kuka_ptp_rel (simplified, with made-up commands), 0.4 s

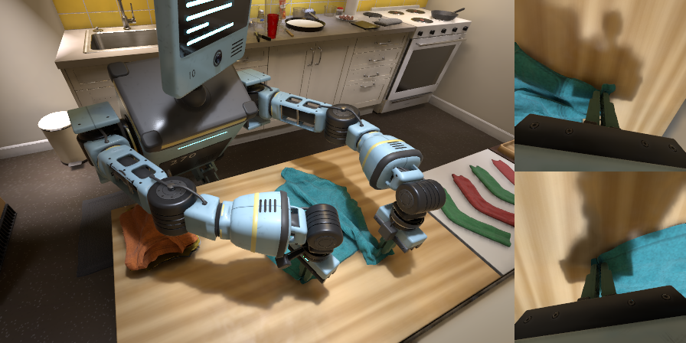R joints 129 -8 -94 44 -84 89 -41, 625 46 14, 0 0 -100, -100 -5 0, 6. L joints 132 23 -98 46 98 -90 98, 699 267 35, 0 0 -100, 97 -25 0, 4. Torso joints 271. Base. Camera 782 -251 648, -58 45 -68, 58 81 4

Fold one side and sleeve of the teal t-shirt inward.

R: PTP_REL {A1 -0.01, A2 0.82, A3 0.21, A4 1.75, A5 0.20, A6 -0.11, A7 0.94}
R: GRIP(5.8)
L: GRIP(0.0)
